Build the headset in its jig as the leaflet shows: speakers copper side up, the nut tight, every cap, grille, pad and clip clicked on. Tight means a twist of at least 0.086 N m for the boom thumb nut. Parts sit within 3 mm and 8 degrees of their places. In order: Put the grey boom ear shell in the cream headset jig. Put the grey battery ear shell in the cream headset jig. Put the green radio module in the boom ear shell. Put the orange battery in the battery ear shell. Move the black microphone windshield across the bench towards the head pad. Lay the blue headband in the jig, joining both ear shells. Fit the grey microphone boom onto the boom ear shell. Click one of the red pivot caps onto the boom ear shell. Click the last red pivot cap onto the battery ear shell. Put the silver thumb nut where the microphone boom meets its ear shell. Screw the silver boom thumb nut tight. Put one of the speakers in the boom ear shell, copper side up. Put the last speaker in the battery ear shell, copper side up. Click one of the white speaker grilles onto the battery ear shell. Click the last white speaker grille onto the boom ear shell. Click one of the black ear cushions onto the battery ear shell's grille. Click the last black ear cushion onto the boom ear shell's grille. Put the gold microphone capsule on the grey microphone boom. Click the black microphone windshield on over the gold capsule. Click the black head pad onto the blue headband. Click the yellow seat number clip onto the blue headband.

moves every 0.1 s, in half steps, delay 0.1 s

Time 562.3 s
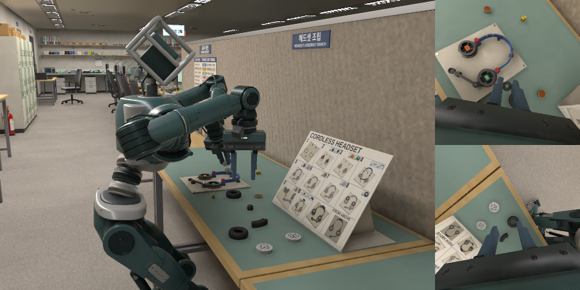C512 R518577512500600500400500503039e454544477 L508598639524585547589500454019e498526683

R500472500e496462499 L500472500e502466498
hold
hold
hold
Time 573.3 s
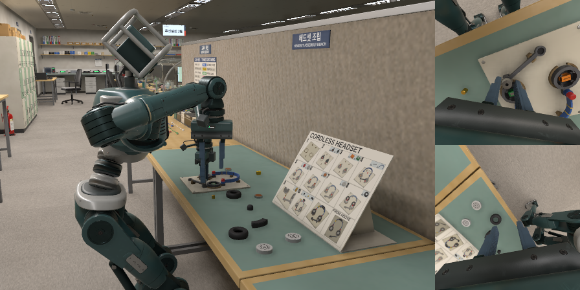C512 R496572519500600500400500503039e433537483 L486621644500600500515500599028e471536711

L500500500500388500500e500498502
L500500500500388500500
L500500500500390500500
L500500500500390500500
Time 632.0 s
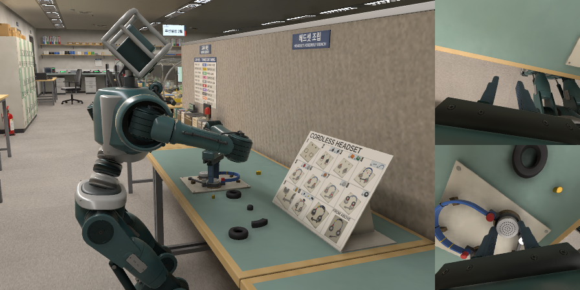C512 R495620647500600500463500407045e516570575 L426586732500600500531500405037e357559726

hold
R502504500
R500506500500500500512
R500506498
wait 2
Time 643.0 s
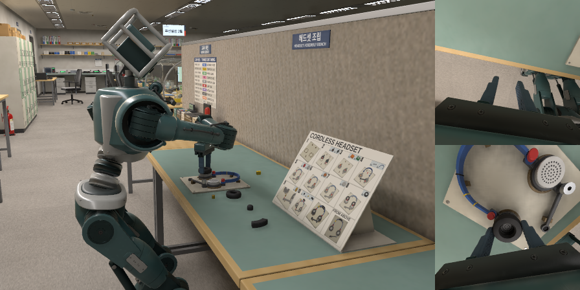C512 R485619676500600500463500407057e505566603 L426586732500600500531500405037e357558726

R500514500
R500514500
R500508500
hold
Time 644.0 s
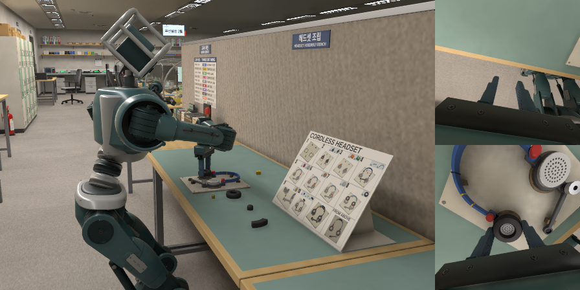C512 R485621677500600500463501407057e505567603 L426586732500600500531500405037e357558726

R500526498
R500526498
hold
R500520498
R500512498
R500504498
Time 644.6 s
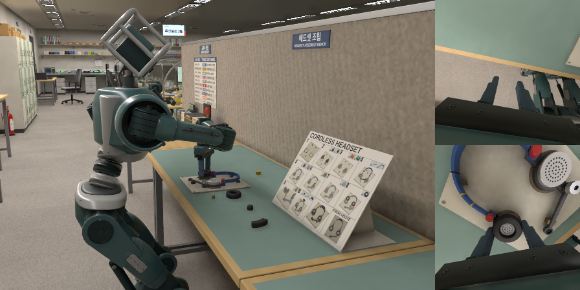C512 R485622677501600501463501407057e505567603 L426586732500600500531500405037e357558726

R500498498
R500496500
hold
hold
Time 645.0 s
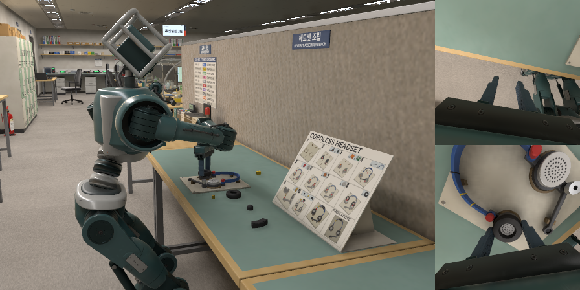C512 R485621677500600500463500407057e505567603 L426586732500600500531500405037e357559726

hold
hold
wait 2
R500504500
R500506500500500500512
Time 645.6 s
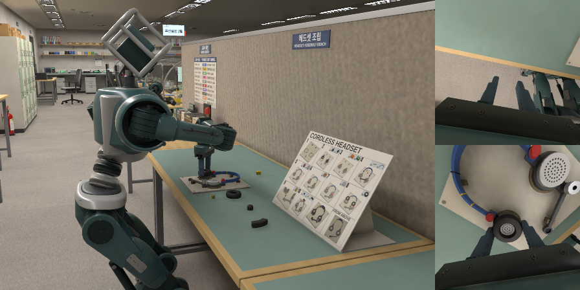C512 R485621677500600500463500407057e505567603 L426586732500600500531500405037e357558726

hold
hold
hold
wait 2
R502476500
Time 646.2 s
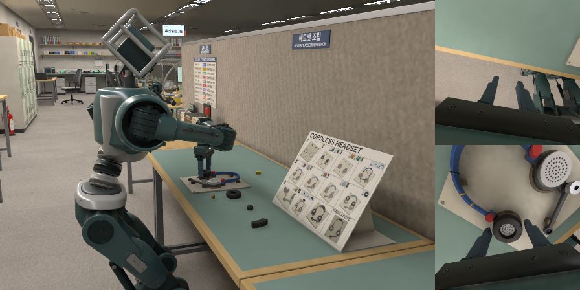C512 R485622677500600500463500407069e505567603 L426586732500600500531500405037e357558726

R503454496500500500507
R510450480500502500500
R522462457500506500500e528492461
R541476426500512500500e540504430
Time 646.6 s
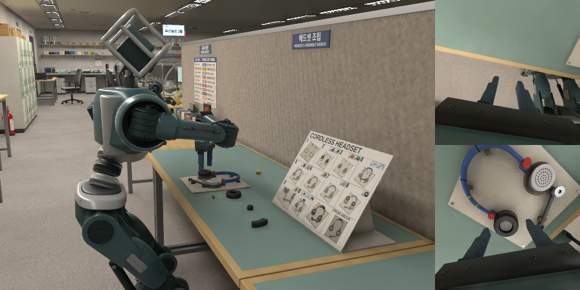C512 R486613674500600500462500408076e507564602 L426586732500600500531500405037e357558726

R554490400500518500500
R557498391500520502500
R558500387498520502500
R560502387498520502500
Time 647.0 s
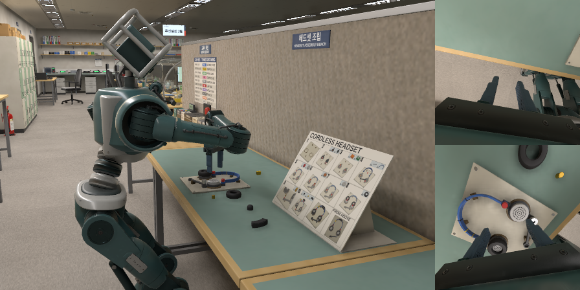C512 R498611653500600501450501413076e516564583 L426586732500600500531500405037e357559726

R560502389498522500500
R558508389498520500500
R555516394498520500500
R539530426500514500500
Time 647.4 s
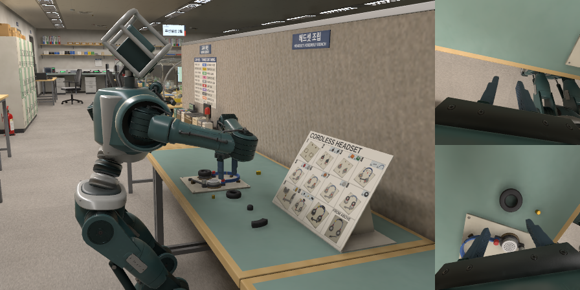C512 R511612629500600500438500422076e519565557 L426586732500600500531500405037e357559726

R519538463500508500500
R509534487
R503526496
R500514500
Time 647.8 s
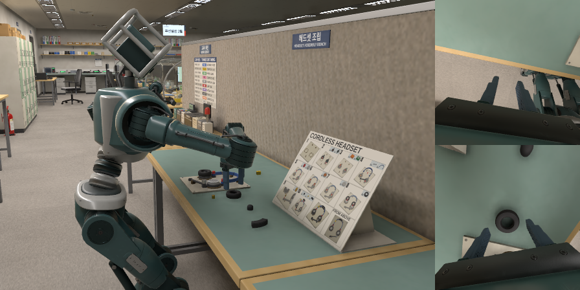C512 R515619622500600500433500425076e518567546 L426586732500600500531500405037e357559726

R500508500
hold
hold
hold
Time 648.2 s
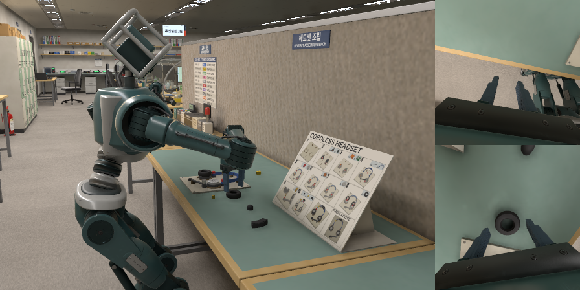C512 R515621622500600500433500425076e517568546 L426586732500600500531500405037e357559726

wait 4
R500512500
R500526500
R500530500
R500524502
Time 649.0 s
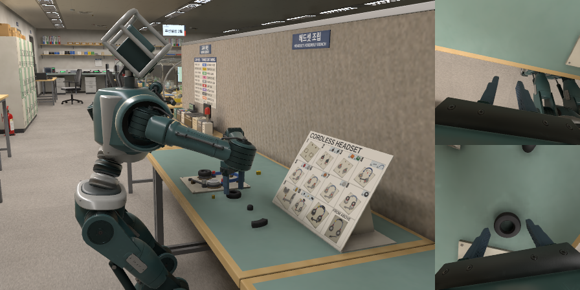C512 R515624622500600500433500425076e517569546 L426586732500600500531500405037e357559726

R500516502
R500512500
hold
R498502500
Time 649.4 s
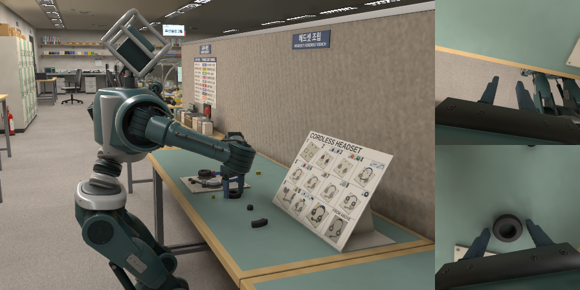C512 R515627622500600500433500425076e516571546 L426586732500600500531500405037e357559726

R500500500500500500464
R500500500
hold
hold
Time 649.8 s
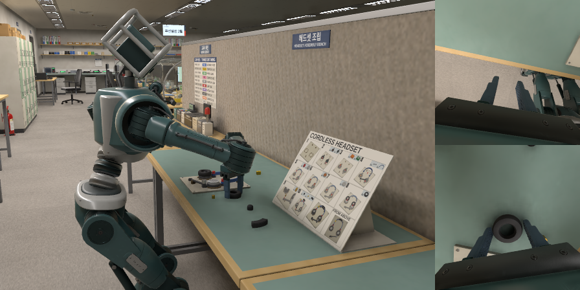C512 R515627622500600500433500425061e516571546 L426586732500600500531500405037e357559726

hold
hold
hold
hold
R500482500
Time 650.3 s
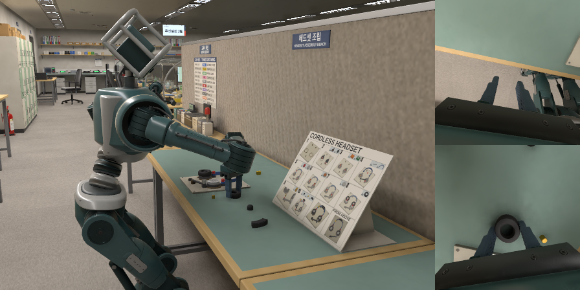C512 R515627622500600500433500425048e516571546 L426586732500600500531500405037e357559726

R500460502500500500490
R497442506500496500500
R489436514500488502500
R467446545500478502500
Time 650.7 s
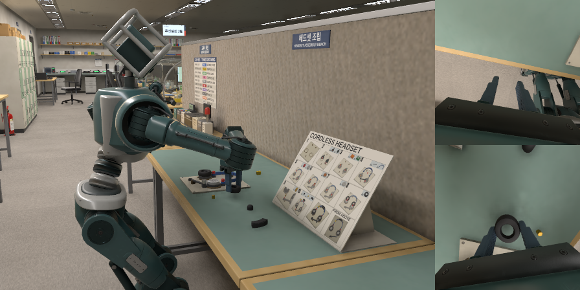C512 R515620622500600500434501425048e517568546 L426586732500600500531500405037e357559726

R443460577500470500500
R429480592498464498500
R430496590500466500500
R443504575502474500500
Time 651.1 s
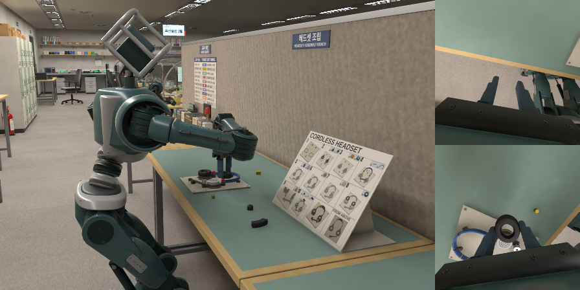C512 R504611636500600500451500413048e519564562 L426586732500600500531500405037e357559726

R462508550502484500500
R483514523
R495518507
R500514500
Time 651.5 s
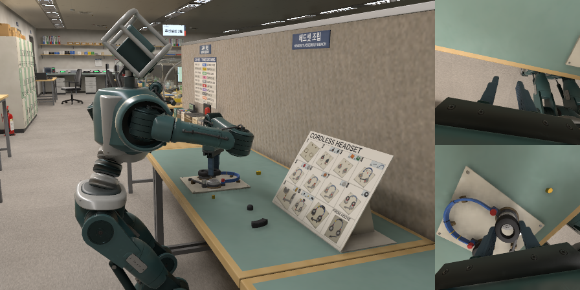C512 R495613647500600500464500407048e518565575 L426586732500600500531500405037e357559726

R500508500
hold
hold
hold
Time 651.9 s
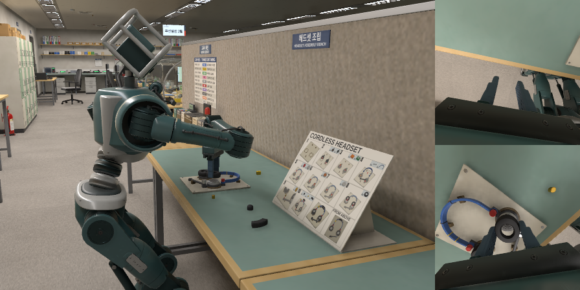C512 R495615647500600500463500407048e517566575 L426586732500600500531500405037e357559726

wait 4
R502508498
R502514498
R502518498
R502518498
R500512500500500500490
